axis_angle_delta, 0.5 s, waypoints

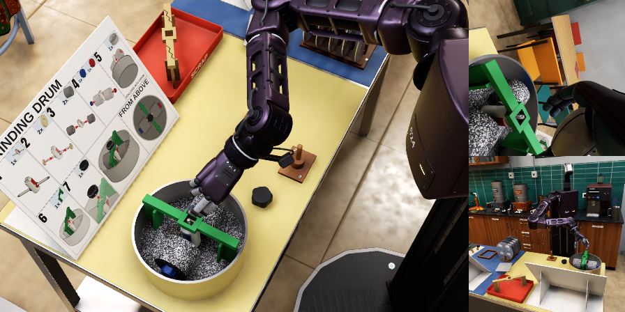R 472 -57 1038, 45 -29 -85, 53 85 -1, 60, tips 12 3 104, 20 75 105, 6 76 105, -8 34 55, -18 33 50. Base. Camera 468 514 2060, -5 -54 -84, -99 11 -1

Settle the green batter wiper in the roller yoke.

position: 2.9 1.8 -2.4; rotation: -0.48 -0.86 -0.17 7.7; gripper: 6.0; thumb: 0.0 0.0 0.0; middle: 0.0 0.0 0.0; ring: 0.0 0.0 -0.1; little: 0.0 0.0 0.0
base: 0.0 0.0 0.0
